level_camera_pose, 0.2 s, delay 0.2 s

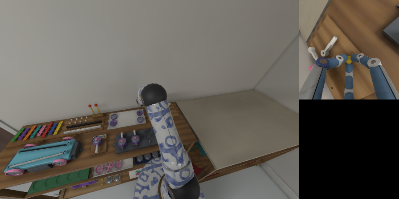R 81 664 555, 54 82 18, -73 56 -38, 11, tips 0 -14 146, 11 6 146, -11 7 146. Base. Camera 1486, 0 66 75, 100 0 0
R520666389554582518427556462011t500500500i500500500m500500500 B500500500

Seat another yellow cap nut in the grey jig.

R518668393574564519439577479000t500503499i496497498m504497498
